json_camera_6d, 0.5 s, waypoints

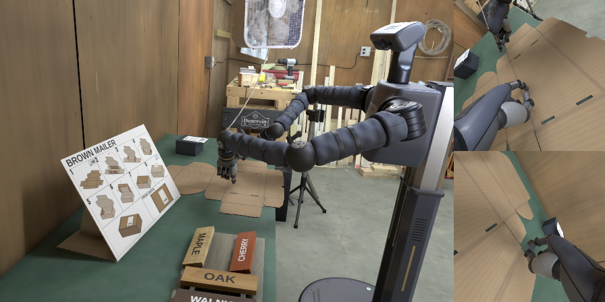R 85 45 1656, -18 76 62, -98 -19 -5, 0, tips 33 78 94, 28 106 124, 5 40 64, -10 38 59, -22 37 55. L 8 140 1358, -8 99 14, -9 13 -99, 0, tips 32 -78 95, 29 -115 117, 5 -40 64, -10 -37 59, -22 -37 55. Base. Camera 579, 6 -95 -31
{"right": {"position": [0.085, 0.045, 1.656], "rotation": [-0.080, 0.616, -0.784, -0.980, -0.191, -0.051], "gripper": 0.000, "thumb": [0.033, 0.078, 0.094], "index": [0.028, 0.106, 0.124], "middle": [0.005, 0.040, 0.064], "ring": [-0.010, 0.038, 0.059], "little": [-0.022, 0.037, 0.055]}, "left": {"position": [0.008, 0.140, 1.358], "rotation": [0.992, 0.095, -0.082, -0.094, 0.127, -0.987], "gripper": 0.000, "thumb": [0.032, -0.078, 0.095], "index": [0.029, -0.115, 0.117], "middle": [0.005, -0.040, 0.064], "ring": [-0.010, -0.037, 0.059], "little": [-0.022, -0.037, 0.055]}, "base": [0.000, 0.000, 0.000]}

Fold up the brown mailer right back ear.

{"right": {"position": [0.080, 0.047, 1.659], "rotation": [-0.079, 0.615, -0.784, -0.981, -0.188, -0.050], "gripper": 0.000, "thumb": [0.033, 0.078, 0.094], "index": [0.029, 0.109, 0.122], "middle": [0.005, 0.040, 0.064], "ring": [-0.010, 0.038, 0.059], "little": [-0.022, 0.037, 0.055]}, "left": {"position": [0.009, 0.158, 1.360], "rotation": [0.992, 0.092, -0.090, -0.095, 0.054, -0.994], "gripper": 0.000, "thumb": [0.032, -0.078, 0.095], "index": [0.031, -0.106, 0.122], "middle": [0.005, -0.040, 0.064], "ring": [-0.010, -0.037, 0.058], "little": [-0.022, -0.037, 0.055]}, "base": [0.000, 0.000, 0.000]}
